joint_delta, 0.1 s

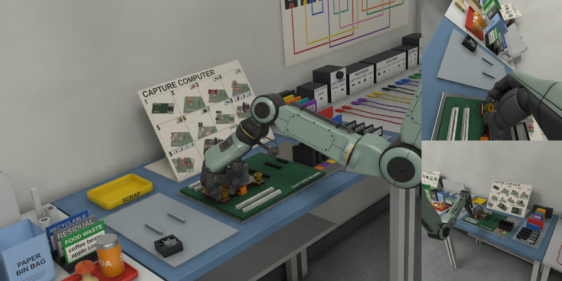R joints -16 13 98 13 -73 -46, 633 206 852, 25 -16 -95, 55 84 1, 17, tips 20 39 149, 31 76 150, 8 75 151, -13 48 80. Torso joints 658. Base. Camera -389 1007 1493, 74 -56 -36, -63 -76 -11

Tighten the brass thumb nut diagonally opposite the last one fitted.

R506503495517491477483t501517492i497490496m499491494r500500496 B500500500
